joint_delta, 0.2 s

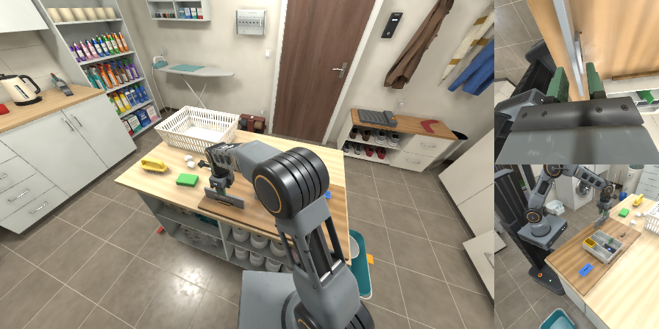R joints -37 30 93 0 57 144, 449 297 120, 0 -1 -100, 96 -29 0, 32. Torso joints 503. Base. Camera 22 172 675, 72 4 -69, 6 -100 0

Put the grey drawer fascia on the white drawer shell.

R496505501503494502500 B500500500
